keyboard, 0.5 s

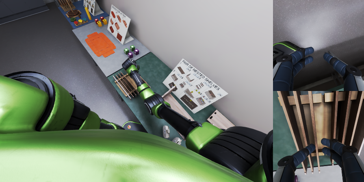R -27 752 520, -12 99 8, -79 -5 -62, 13, tips 0 -16 145, 12 14 147, -12 15 147. L -481 701 216, -17 98 5, -25 -10 96, 22, tips 0 20 145, 12 -19 147, -12 -19 147. Base. Camera 861, 0 91 42, 100 0 0

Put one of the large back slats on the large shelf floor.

R> d2 w1 L> d2 r1 w1
